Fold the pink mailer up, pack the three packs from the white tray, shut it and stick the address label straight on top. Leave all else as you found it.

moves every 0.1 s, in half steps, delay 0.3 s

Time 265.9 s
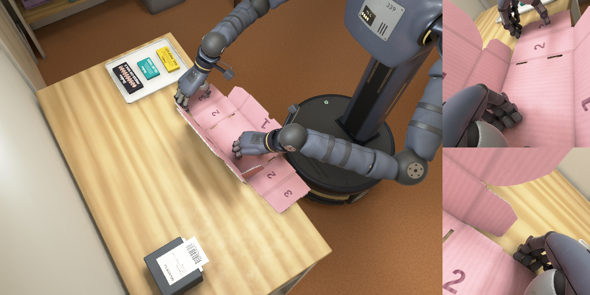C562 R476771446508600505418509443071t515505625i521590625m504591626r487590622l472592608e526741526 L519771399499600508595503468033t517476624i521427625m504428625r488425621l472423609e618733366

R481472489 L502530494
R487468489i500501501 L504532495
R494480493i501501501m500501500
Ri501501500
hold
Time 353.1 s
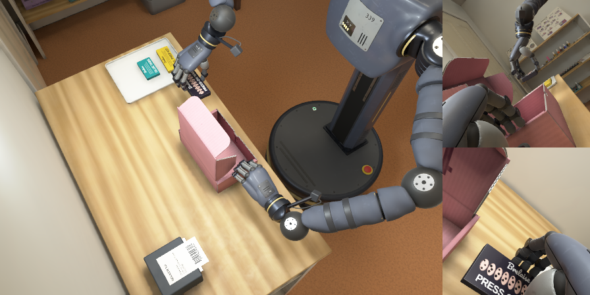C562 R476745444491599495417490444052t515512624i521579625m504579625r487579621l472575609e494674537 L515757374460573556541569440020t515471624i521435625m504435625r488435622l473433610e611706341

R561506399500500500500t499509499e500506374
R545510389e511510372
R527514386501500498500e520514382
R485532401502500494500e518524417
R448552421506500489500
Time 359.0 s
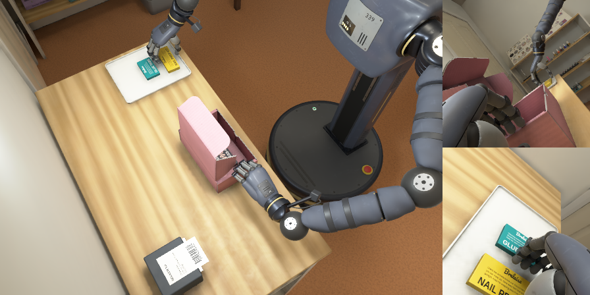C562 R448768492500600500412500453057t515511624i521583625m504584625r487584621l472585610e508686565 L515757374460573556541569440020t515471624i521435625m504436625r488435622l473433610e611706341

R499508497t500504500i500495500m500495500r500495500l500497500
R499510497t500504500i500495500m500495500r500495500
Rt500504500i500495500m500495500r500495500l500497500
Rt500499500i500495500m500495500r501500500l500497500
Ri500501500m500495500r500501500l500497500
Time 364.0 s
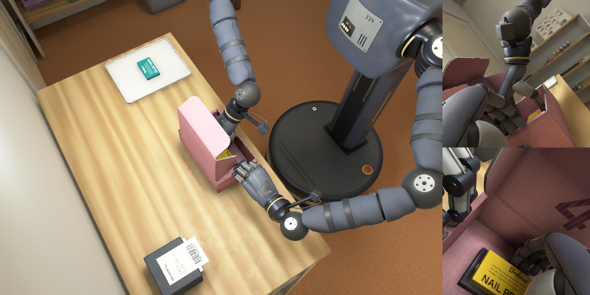C562 R494767397499600500417500444054t515512625i521581626m504581625r487581622l473583610e495693485 L515757374460573556541569440020t515471624i521435625m504435626r488435622l473433610e611707341

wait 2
R504452506495500507500 Lm500514495
R516404519491500514500e489442530
R536404545491500514500e487440542
R548434571492500510500t500497500i500504500m500504500r500503500l500504500e486458555
R525462593495500507500t500495500i500506500m500506500r500505500e484472577
R491482610e485480605
R462492614l500502499e490488626
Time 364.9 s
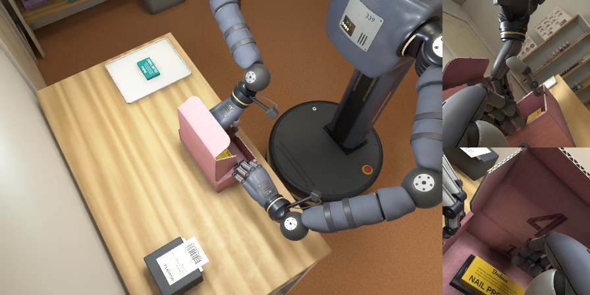C562 R499751402492599495417490445054t515512625i521581626m504581625r487582622l473583610e493684491 L515757374460573556541569440020t515471624i521435625m503436625r488435622l473433610e611706341

R445498610503502497500e499492634
R428504601504502495500e512496630
R420508594504502495500l500501500e521500627 Lm501513496
R415506590504502495500e529500617
R414508590505502493500e535500602
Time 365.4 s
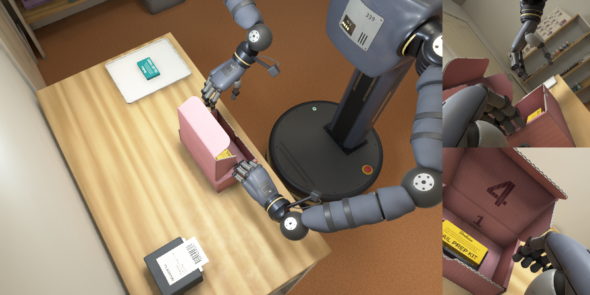C562 R495745430488599492417486445065t515507625i521587626m503587625r487587622l473588609e491679520 L515757374460573556541569440020t515471624i521435625m503436625r488435622l473433610e611707341

R409510584505502493500
R405514578504502495500
R398518569504502495500
R394520561504502495500
R391522558503502497500e505498508
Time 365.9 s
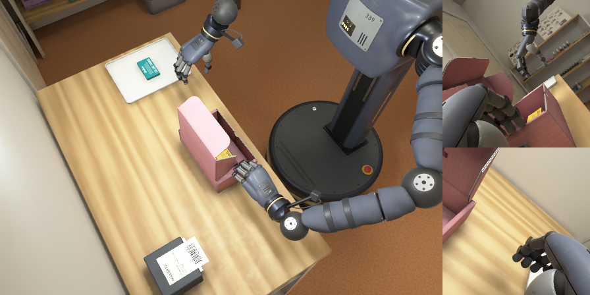C562 R473746456494600496416492446065t515507625i521587626m503587625r487587622l473589609e498679550 L515757374460573556541569440020t515471624i521435625m504436625r488435622l473433610e611707341

R389524557503502497500
R388522555503502497500
R398522552503500497500
R435514531503500499500
hold
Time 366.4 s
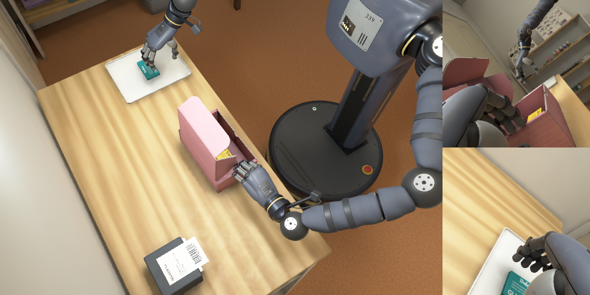C562 R445751474498600498415497448065t515507625i521587626m503587625r487587622l473589609e502681556 L515757374460573556541569440020t515471624i521435625m504436625r488435622l473433610e611707341

R497500497 Lm501513496
R499500497500500500500
hold
hold
R500546496
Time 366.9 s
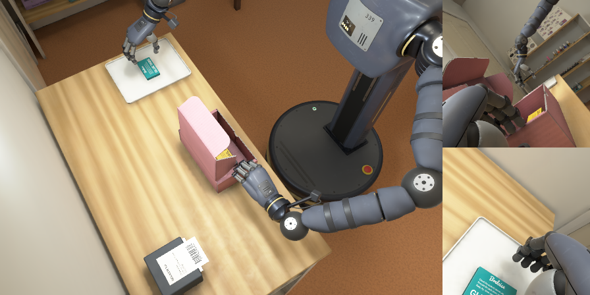C562 R431754482500600500415500448065t515507625i521587626m503587625r487587622l473589609e500682554 L515757374460573556541569440020t515471624i521435625m504435625r488435622l473433610e611707341

R500584496500502500500r500499500l500499500e487522478
R499576497t500504500i500498500m501499500
R497542497t500503500m501497500r500497500l500497500
R499520497t500504500i500496500m500495500r500497500l500497500
R499510497t500503500i500498500m500498500r500495500l500495500
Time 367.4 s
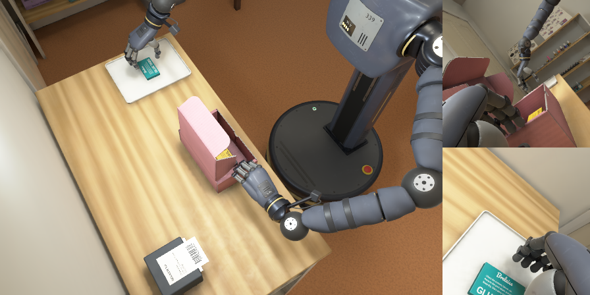C562 R431763481500600500414500448065t515507625i521587626m503587625r487587622l473589609e499685551 L515757374460573556541569440020t515471624i521435625m505435625r488435622l473433610e611707341

R498508499t500502500i500498500m500497500r500497500l500497500
R498510499m500499500r500495500l500495500
R498510499t500506500i500497500m500497500r500496500 Lm500514495
R497508497t500504500i500495500m500495500r500495500l499495500
R497506497t500504500m500495500r500495500l499495500
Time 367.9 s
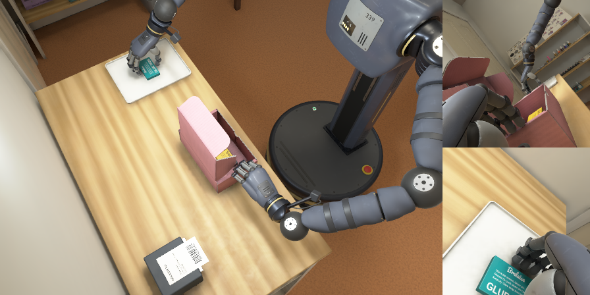C562 R431769481500600499414499449057t515511625i521583626m504583625r487582622l473583609e498687550 L515757374460573556541569440020t515471624i521435625m505435625r488435622l473433610e611706341

Rt500499500i500495500m500495500r500498500l500495500
Ri500495500m500495500r500501500l500495500
R499500497i500494500m500498500l500495500 Lm500514495
R499484497t500501500i500499500r500499500l500498500
R498464499t500508499i500499499r500499500
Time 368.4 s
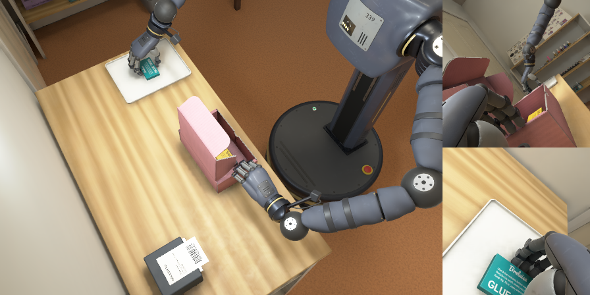C562 R431770481500600499414499449048t515514625i521578626m504577625r487576622l472576609e498687549 L515757374460573556541569440020t515471624i521435625m504435625r488435622l473433610e611706341

R498454499t500512498i500498499m500498499
R499458497t500511499i500496499r500499500
R497476497i500494499m500495499l500499500
R497494497t500508499r500498500
hold
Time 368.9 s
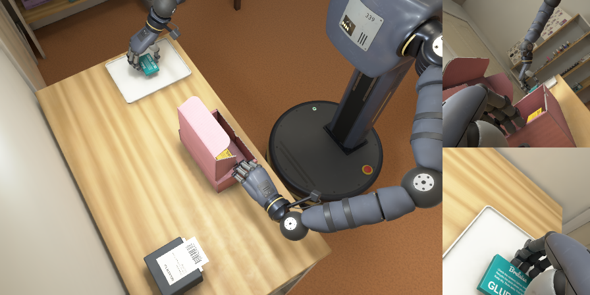C562 R431764482500600499414499449046t515515624i521576625m504576626r487577622l473572609e499685552 L515757374460573556541569440020t515471624i521435625m504436625r488435622l473433610e611706341

Ri500495500m500496499
R505498493
R541482477 Lm500513496
R580464457499498502500e513482522
R599456447499498504500e513484522
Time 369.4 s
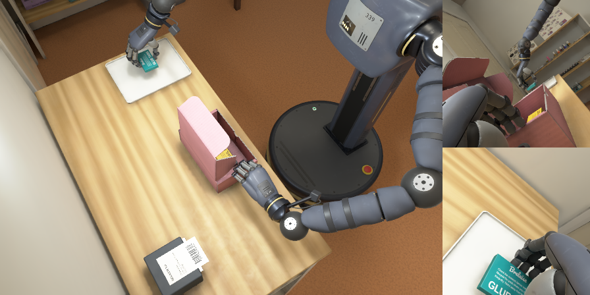C562 R431760481500600499414499449046t515515624i521575625m504575625r487576622l473572609e499684552 L515757374460573556541569440020t515471624i521435625m504436625r488435622l473433610e611706341

R599456445499498504500e510488514
R597460444497498503500e504488506
R597466440497498503500e495488490
R591478427499498504500e481488465
R586490417499498504500e470492438
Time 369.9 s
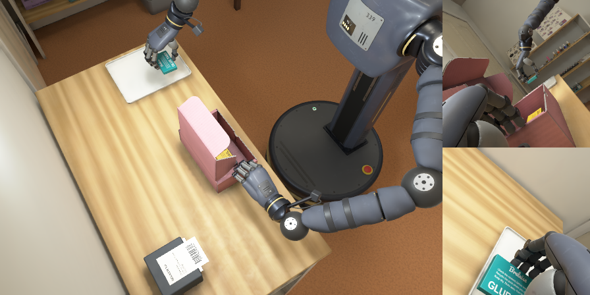C562 R451751471497600498415496448046t515515624i521575625m504575625r487576622l473572609e502681557 L515757374460573556541569440020t515471624i521435625m503435625r488435622l473433610e611707341

R582498411497498503500e466494425
R580502410497498503500e465496410
R580502410499498504500e467498400
R581502408499498504500e473500390
R575502402497498503500e480502382
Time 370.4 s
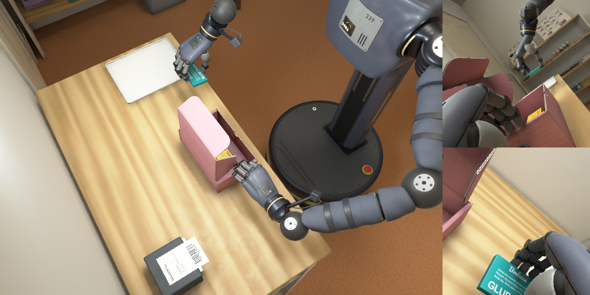C562 R476745452492600495416490446046t515515624i521575625m504575625r487576622l473572609e497678546 L515757374460573556541569440020t515471624i521435625m503435625r488435622l473433610e611707341

R564504396e490502372
R553506392500498500500e502504368 Lm501513495
R539510389e512510374
R509518390501500498500e515518397
R477532400503500492500e517524419 Lm501513496
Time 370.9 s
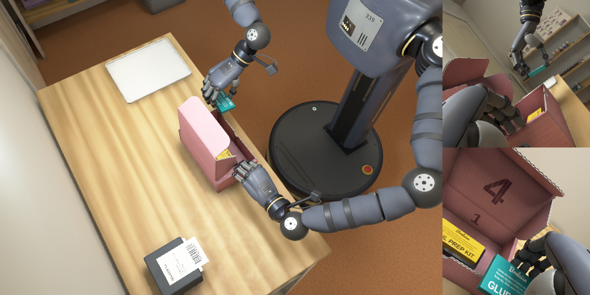C562 R498745426489599492417486446046t515515624i521575625m504575625r487576622l473572609e491678514 L515757374460573556541569440020t515471624i521435625m503436625r488435622l473433610e611707341

R453554425507500486500e513530447
R445572452511500481500
R460558477507500486500
R483538494
R493528502
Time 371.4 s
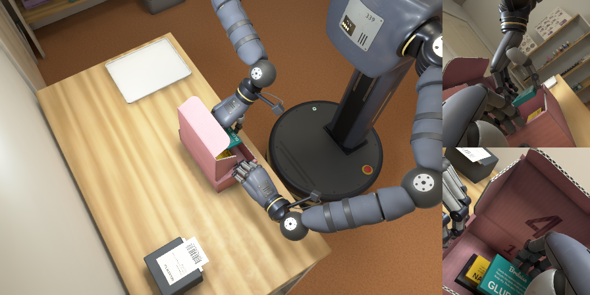C562 R499752400494600496417493445046t515515624i521575625m504575625r487576622l473572609e494684488 L515757374460573556541569440020t515471624i521435625m504435625r488435622l473433610e611707341

R496526500t501507500i500496500m500498500
R496516499t500502500i500499500m500499500 Lm501514495
R496508499502500501500t500499500i500501500m500501500r500501500l500501500
Rt500498500i500502500m500502500r500503500l500503500
R498502499t500497500i500504500m500504500r500504500l500504500
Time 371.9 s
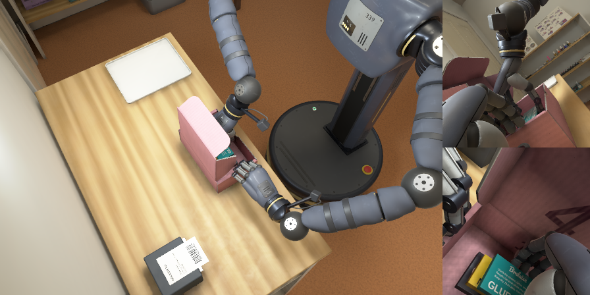C562 R495763397500600500417500445046t515515624i521576626m504575625r487576622l473572609e495690486 L515757374460573556541569440020t515471624i521435625m504435625r488435622l473433610e611707341

Rt500496500i500505500m500505500r500505500l500505500 Lm500515495
Ri500506500m500506500r500507500l500510500
Rr500505500
hold
Rl500504500
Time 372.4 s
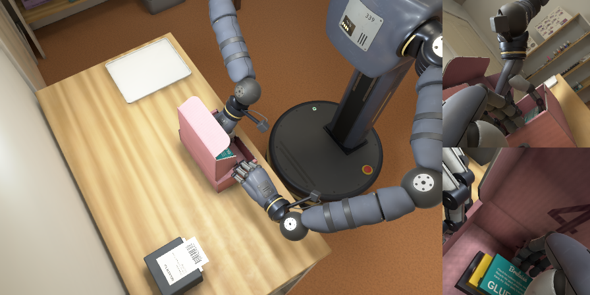C562 R494764397500600500417500445053t515511624i521580626m504579626r487579622l473576609e495691486 L515757374460573556541569440020t515471624i521435625m505435625r488435622l473433610e611707341

Rt500501500 Lm499515495
hold
hold
hold
hold
R512450507490500515500e493470512
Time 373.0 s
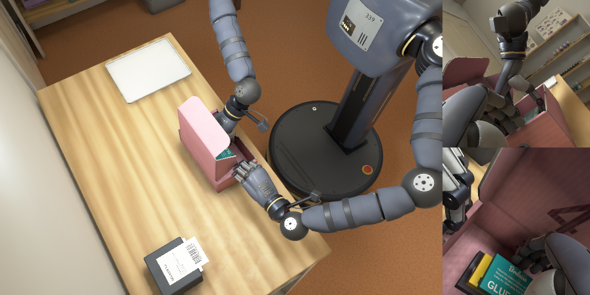C562 R495763397500600500417500445059t515510624i521584626m504583626r487584622l473587609e495690486 L515757374460573556541569440020t515471624i521435625m504435625r488435622l473433610e611707341

R531398514480500531500t500504500i500497500m500496500r500496500l500496500e492446523
R545380517481500529500t500505500i500490500m500495500r500495500l500490500e496438518 Lm501516496
R550386514487500517500i500496500m500495500e504432506
R538382506495500509500t499504500i500495500m500495500r500495500l500497500
R521376495t499504500i500497500m500495500r500495500l500498500
R501378481503500499500t500504500l500499500e515434501
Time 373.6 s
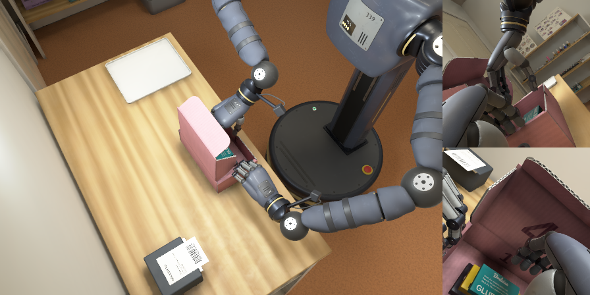C562 R500746399484598489418480446053t516513624i521580626m504581626r487581622l473582610e494681489 L515757374460573556541569440020t515471624i521435625m504435625r488435622l473433610e611706341

R480390467504500495500t500501500m500499500e517442495 Lm500515494
R449422443508500490500t500506499i500496499m500498499e516468480
R418460421509500486500t500502500i500500499m500499500e515500459
R406508419507500488500t500501500i500501500e512526449
R414542432505500493500m500501500e511536453 Lm501514494
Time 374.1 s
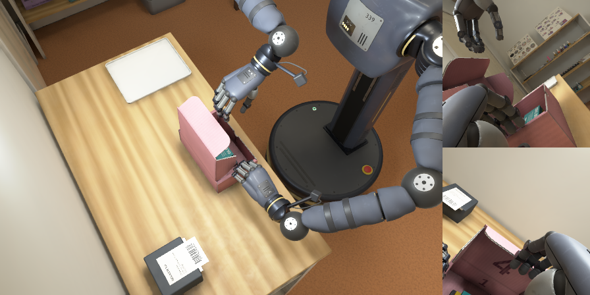C562 R504713397481597487419477446041t515518624i521574626m504574626r487575622l473577609e498664489 L515757374460573556541569440020t515471624i521435625m504436626r488435622l473433610e611707341

R446538461e506526472
R480518486500500500500
hold
hold
R504514501
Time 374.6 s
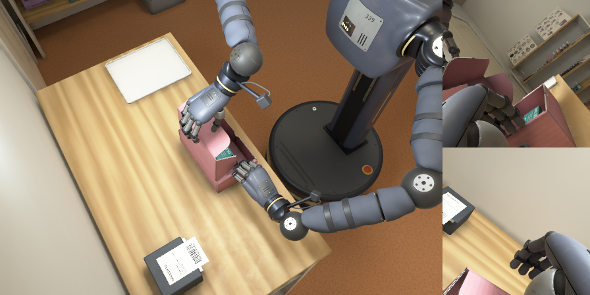C562 R486713380490599494417488445039t515520624i521574626m504574625r487575622l473577609e501668478 L515757374460573556541569440020t515471624i521435625m504435625r488435622l473433610e611707341

R511522506
R517526511
R522528515
R526530516
R526532516
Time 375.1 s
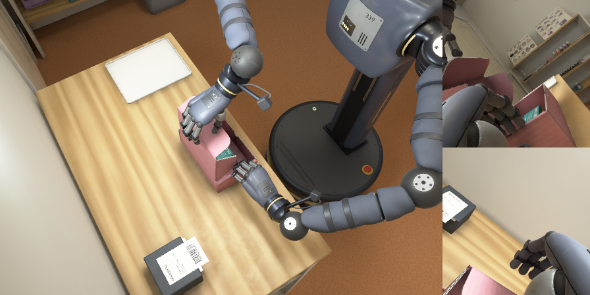C562 R487715381489599493417487445040t515520624i521574626m504574625r487575622l473577609e500669479 L515757374460573556541569440020t515471624i521435625m504436625r488435622l473433610e611707341

R523534513
R517538511e496508505
R514542507t500498500e497510503
R512542507m500499500e497514501
R507546505 Lm500514495
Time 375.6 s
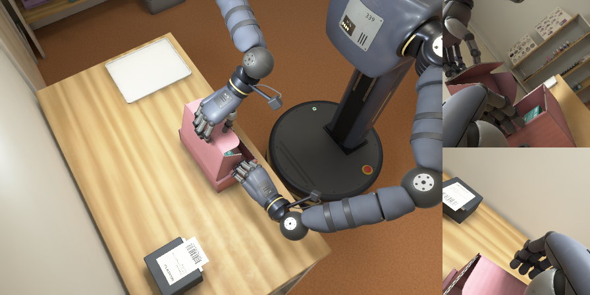C562 R494722386489599493417487445039t515521624i521574626m504574625r487575622l473577609e498671481 L515757374460573556541569440020t515471624i521435625m504436625r488435622l473433610e611707341

R506546502499500502500m500500501r500498500l500498500
R512542509491500514500t500507499i500495499m500499500r500494500l500494500
R524540515484500526500 Lm501514495
R527542519479500533500m500498499r500499500
R527544519479500535500r501498499e503528486
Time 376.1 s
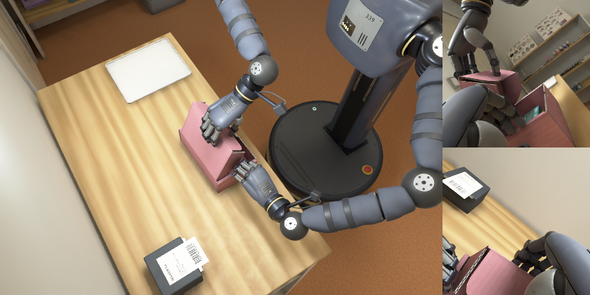C562 R498732388489599493417486445040t515519624i521575626m504574625r487575622l473576609e498675482 L515757374460573556541569440020t515471624i521435625m503436625r488435622l473433610e611707341

R524546515477500532500e508534477
R520550514477500532500r500499500e510548474
R517550511479500533500e510574480
R514548507481500529500t500505500i500498500e508584490
R509534505495500507500t500502500i500499500e504554501
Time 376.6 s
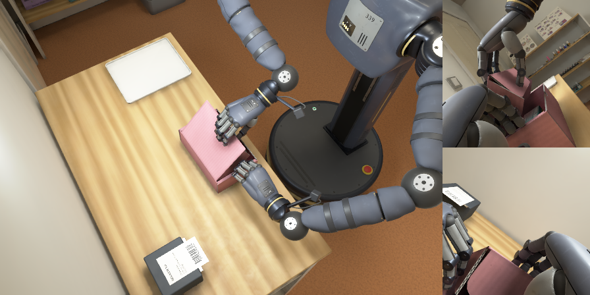C562 R504742393461588474426453451038t515521624i521573625m504574625r488572621l473571609e498682480 L515757374460573556541569440020t515471624i521435625m504436625r488435622l473433610e611707341

R504516501513500483500t500499500i500501500m500501500r501500500l500501500e496510511
R500506500519500471500i500499500e492490516 Lm501515495
R502506501520500469500i500499500m500499500
R502508501519500473500t500501500i500499500m500499500r500500499l500502500
R502512501515500476500t500499500i500499500m500499500r500501499
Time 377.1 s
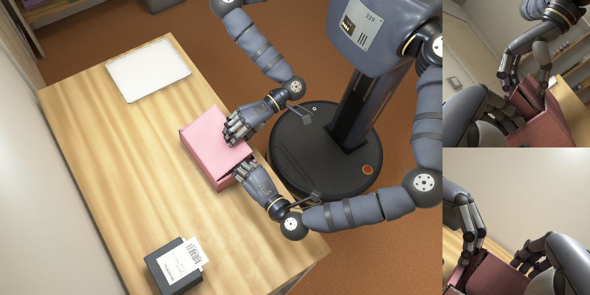C562 R508749395450580467433440456041t515519624i521575625m504575625r487573622l473571609e499695478 L515757374460573556541569440020t515471624i521435625m504435626r488435622l473433610e611707341

R502512501514500480500m500499499 Lm501516494
R502510501514500480500t500498500i500500499l500501500e499494504
R502516501513500481500t500499500e499496502
R502522501510500485500e499504504
R500528500507500488500m500497499e499508504 Lm500516494
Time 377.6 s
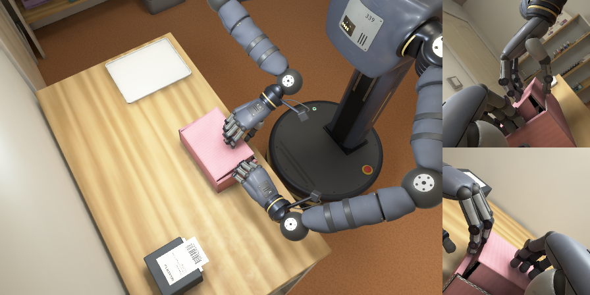C562 R510751397470593480422464448044t515519624i521576625m504578625r488574621l473573609e497694482 L515757374460573556541569440020t515471624i521435625m504435626r488435622l473433610e611707341

R498528499505500493500
R498520499i500500501m500497500
Ri500500501
hold
hold
